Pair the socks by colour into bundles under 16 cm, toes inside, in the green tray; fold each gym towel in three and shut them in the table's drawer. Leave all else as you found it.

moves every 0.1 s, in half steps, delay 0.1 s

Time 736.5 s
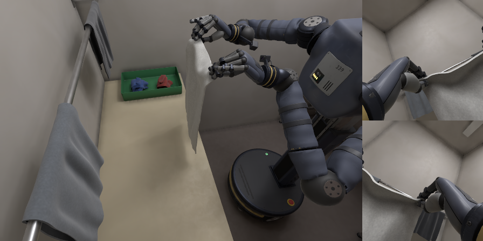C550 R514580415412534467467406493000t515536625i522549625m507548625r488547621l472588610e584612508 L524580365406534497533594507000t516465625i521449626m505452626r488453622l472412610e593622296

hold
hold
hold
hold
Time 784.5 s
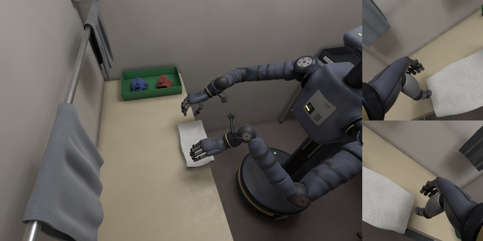C550 R515683419471595487407469482043t515518625i521576626m504576626r487577622l472578609e593674490 L524683359465593505592534518062t515492624i521415626m504414625r487414622l473412609e613685312

R554510548501502524500e563512571 L551508509496500528500
R548512549501502522500 L547510509496502528500
R542514550501502522500 L543510508496502528500e549532479
R533514551501502522500 L539512507496500528500e547530480
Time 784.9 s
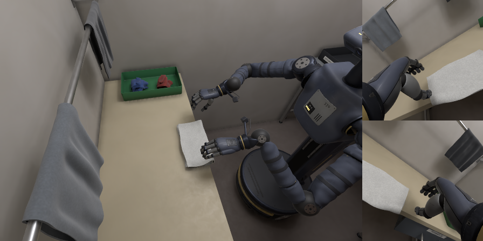C550 R525685430453587488414452484043t515518625i521576626m504576626r487577622l472578609e606677505 L534684361445583502583554516063t515492624i521415626m504414625r487414622l473412609e624694307

R527516552499502522500 L537512507496500528500
R520524557497502520500 L537516507496502528500
R518532563498500516500 L537520507496502528500
R516536563498500514500 L533524507496500526500
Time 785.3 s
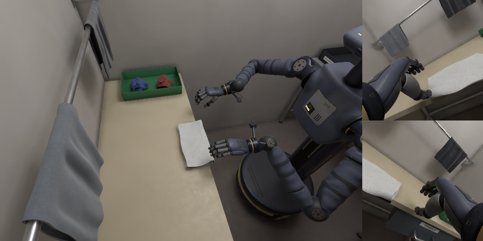C550 R530689442439579488423438486043t515518625i521576626m504576626r487577622l472578609e622677517 L542686362428570500569571513063t515492624i521415626m504414625r487414622l473412609e635701304

R512542560498500514500e560484532 L529528506496500526500
R508546558498500514500e555490526 L528530504495500524500
R508550558498500512500 L526530504495500522500
R507552555498500512500 L522530503497500522500
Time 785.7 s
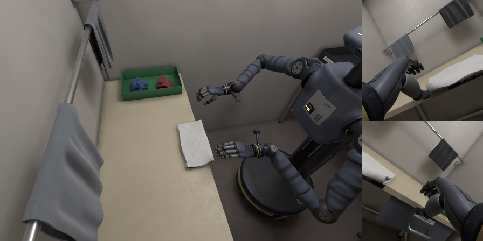C550 R533698455431571486430430486043t515518625i521576626m504576626r487577622l472578609e635674525 L548692364416555498554583510063t515492624i521415626m504414625r487414622l473412609e647706303

R503550555498502512500 L520532505497500520500
R501552553496502512500 L516534504495500520500
R499552550496500512500e552554475 L514534502495500520500e520504499
R500550546499500510500e549560464 L512530502498502516500
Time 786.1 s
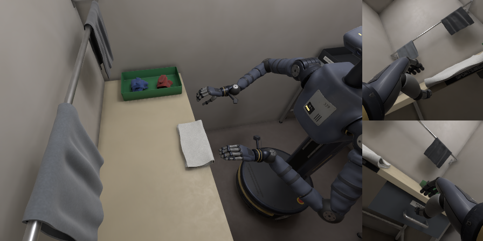C550 R533709467425565485436424488043t515518625i521576626m504576626r487577622l472578609e647680524 L552699364409541497541591508063t515492624i521415626m504414625r487414622l473412609e656710304

R498546542499500508500 L508526501498502514500
R497544540499502508500e537566451 L508526501498500514500
R497542538e511526479 L506524501498500512500
R496536532499500506500 L504520501499500510500
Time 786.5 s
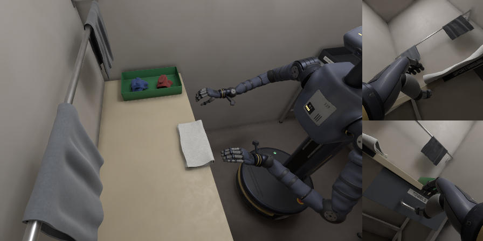C550 R533719477421560485441420489043t515518625i521576626m504576626r487577622l472578609e657694515 L554704365405531497530595506063t515492624i521415626m504414625r487414622l473412609e658710304

R495522522 L502516500499500508500
R498514512500500502500 L502510500
L500502500500500502500
hold
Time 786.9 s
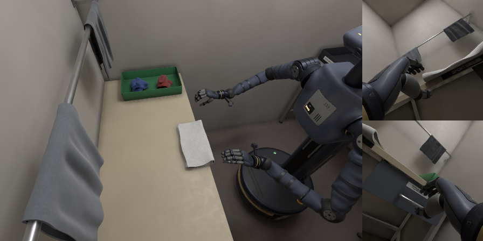C550 R532724481420558484443419489043t515518625i521576626m504576626r487577622l472578609e655691517 L554707365403526497526597505063t515492624i521415626m504414625r487414622l473412609e658711305

L500500500
R500500500
R498500500t500502500i500497500m500498500r500495500l500495500
R496502499t501512498i500492499m500496499
R490504497t500504500i500496500m500495500
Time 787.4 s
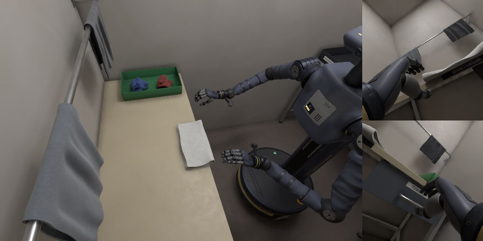C550 R532724481420558484443418489040t515519625i521574626m504575626r487574622l472575609e654691517 L554707365403526497525597505063t515492624i521415626m504414625r487414622l473412609e658711305

R482506496t501512498i500492499m500496499
R477510493t499498501i500501500m500499500
R471514492
R469516492
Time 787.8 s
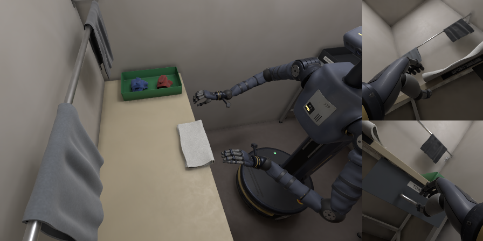C550 R527726480420558484443418489028t515527624i521569625m504571625r487572622l472573609e651693516 L554707365403526497525597505063t515492624i521415626m504414625r487414622l473412609e658711305

R467518493
R469518494t500499500
R475516494
R480516495
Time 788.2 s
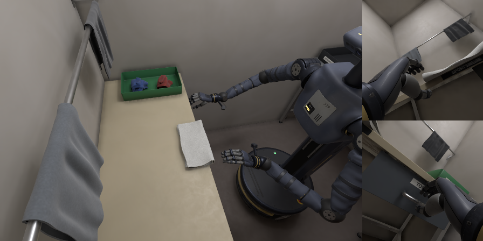C550 R520730478420558484443418489033t515523625i521571625m504571625r487572622l472573609e643695513 L554707365403526497525597505063t515492624i521415626m504414625r487414622l473412609e658711305

R486510498
R492506499
hold
hold
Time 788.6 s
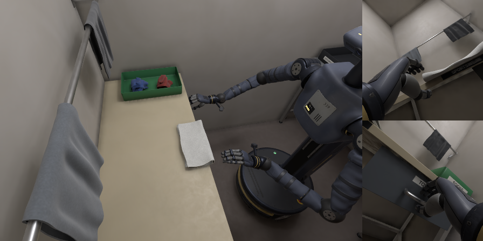C550 R517732478420558484443418489033t515523625i521571625m504571625r487572622l472573609e640695511 L554707365403526497525597505063t515492624i521415626m504414625r487414622l473412609e658711305

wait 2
Rt500506500i500495500m500495500r500495500l500495500
hold
Rt500506500i500494500m500495500r500494500l500495500
R498500500t500505500i500494500m500495500r500494500l500495500
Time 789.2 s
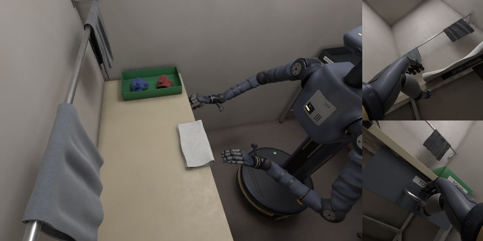C550 R517732478420558484443418489024t515528625i521567626m504567625r487567622l472569609e640695511 L554707365403526497525597505063t515492624i521415626m504414625r487414622l473412609e658711305

Rt500505500i500494500m500495500r500494500l500495500
Rt500501500i500494500m500495500r500494500l500495500
Ri500494500m500495500r500494500l500495500
Ri500494500m500495500r500494500l500495500
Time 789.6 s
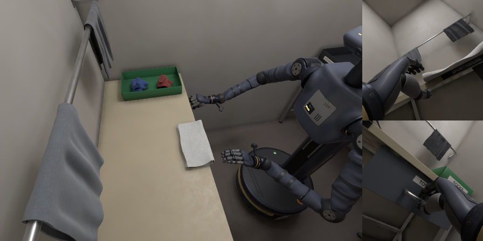C550 R517732478420558484443419489015t515530625i521559626m504561625r487560622l472563609e639695511 L554707365403526497525597505063t515492624i521415626m504414625r487414622l473412609e658711305

Ri500494500m500495500r500494500l500495500
Ri500494500m500495500r500494500l501495500
Rm500495500l501495500
Rt500505499i500497499m500500499r501498499l500493500
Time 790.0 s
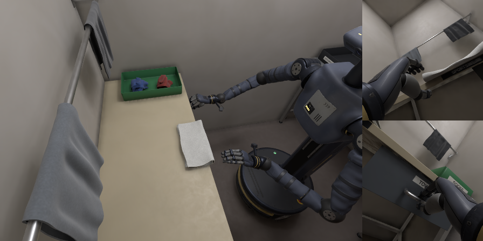C550 R517732478420558484443418489009t515529625i521553626m504554625r487553623l472556609e639695511 L554707365403526497525597505063t515492624i521415626m504414625r487414622l473412609e658711305

Rt502520494i499491496m500498498r501496498
Rt504532487i499485492m500494496r501495498
Rt505537482i499481490m500492496r501494497
R502496500500500502500t504535483r501493497
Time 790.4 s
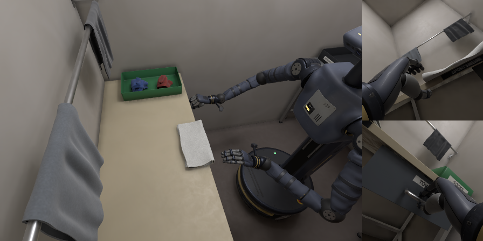C550 R517732478420558485443419489003t515533624i523551625m504553624r487553622l472550609e639695511 L554707365403526497526597505063t515492624i521415626m504414625r487414622l473412609e658711305

Ri497481491m501492496l501498499
hold
hold
R506496501r501493497
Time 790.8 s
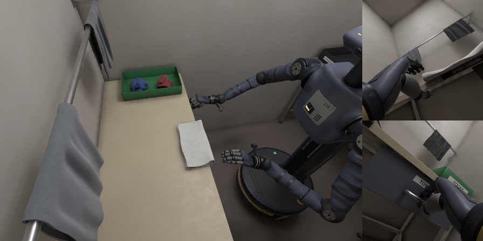C550 R517732478420558484444418489003t515534624i520551625m505552624r487553622l472550609e639695511 L554707365403526497526597505063t515492624i521415626m504414625r487414622l473412609e658711305

R512496502
R522496503
R531496506
R539496507e537498511
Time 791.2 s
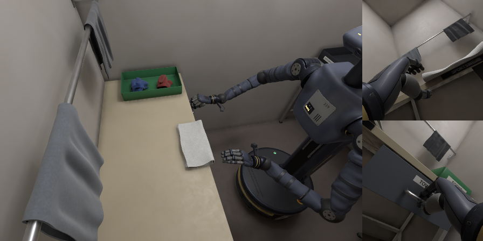C550 R520732478420557484444418488003t515534624i520551625m505552624r487553622l472550609e641695512 L554707365403526497526597505063t515492624i521415626m504414625r487414622l473412609e658711305

R543496508
R543496508
R543496508
R543496508
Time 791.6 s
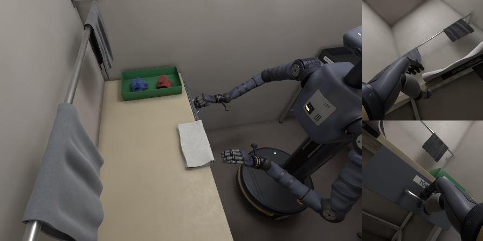C550 R529732480420557484444418489003t515534624i520551625m505552624r487553622l472550609e649694515 L554707365403526497526597505063t515492624i521415626m504414625r487414622l473412609e658711305

R543496508
R543496510
R543496510
R543496508r502492496
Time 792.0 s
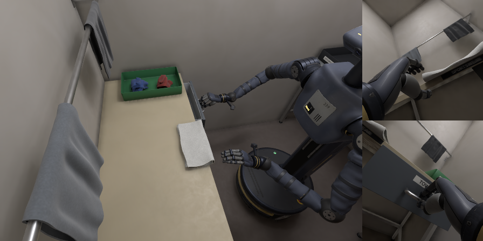C550 R538732482420557484444418489003t515533624i520551625m505552624r487553622l472549609e655690519 L554707365403526497525597505063t515492624i521415626m504414625r487414622l473412609e658711305

R543496510e533484513
R543496510
R543496510
R541496510
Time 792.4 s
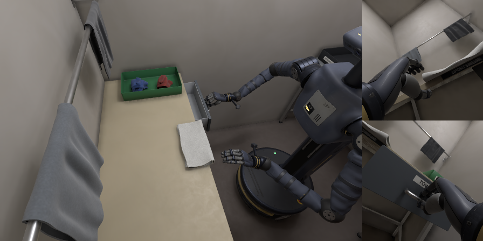C550 R547732483420557484444418489003t515533624i520551625m505552624r488553622l472549609e662686521 L554707365403526497525597505063t515492624i521415626m504414625r487414622l473412609e658711305

R541496510
R543496510
R543496510
R543496510
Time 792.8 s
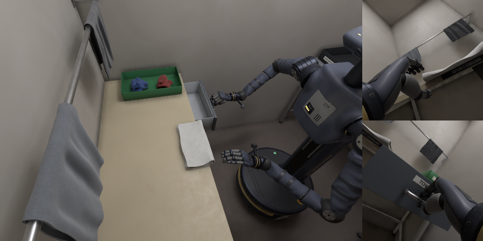C550 R556732485420558484444418489003t515533624i521550625m505552624r488553622l473549609e667681524 L554707365403526497525597505063t515492624i521415626m504414625r487414622l473412609e658711305

R541496510
R539496509
R533496509
R523496507
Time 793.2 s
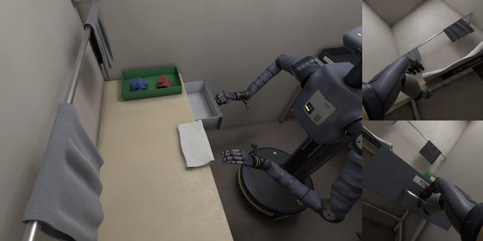C550 R565732487420558484444418489003t515533624i520550625m505552624r488553622l473549609e670675527 L554707365403526497525597505063t515492624i521415626m504414625r487414622l473412609e658711305

R516496504
hold
hold
hold
R512496504
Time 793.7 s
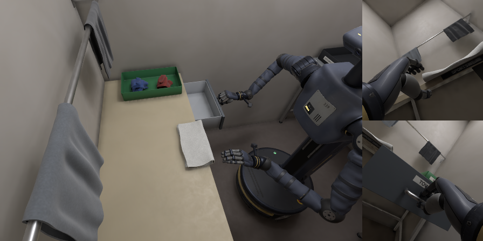C550 R567732487420557484444418489003t515533624i520550625m505552624r488553622l473549609e672673528 L554707365403526497526597505063t515492624i521415626m504414625r487414622l473412609e658711305

R521496507
R525496507e516488502
R523496507
R523496507
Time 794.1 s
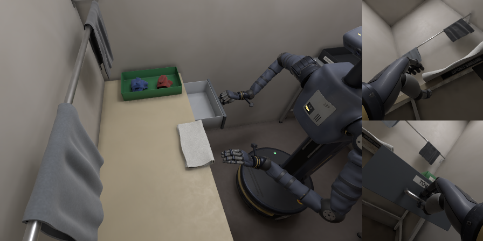C550 R571732488420558484444418489003t515533624i520550625m505552624r488552622l473549609e674672528 L554707365403526497526597505063t515492624i521415626m504414625r487414622l473412609e658711305

R521498507
R514498504
hold
R504496503i499482492r501493497l499500500
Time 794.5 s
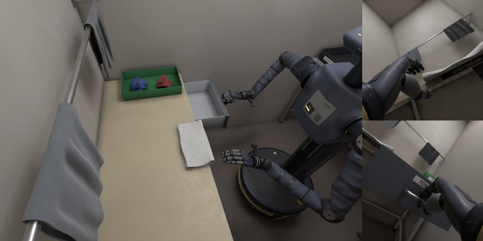C550 R575732488420557484444418489003t515533624i520550625m505552624r488552622l473549609e675670528 L554707365403526497525597505063t515492624i521415626m504414625r487414622l473412609e658711305

hold
hold
R507498505
R515498506
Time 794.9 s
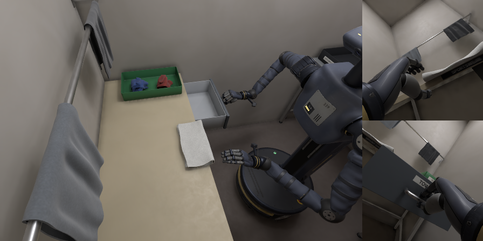C550 R575732488420557484444418489003t515533624i520551625m505552624r488553622l472549609e675670528 L554707365403526497526597505063t515492624i521415626m504414625r487414622l473412609e658711305

R519498507
R519498507t503535484i499481491l501499500
hold
hold
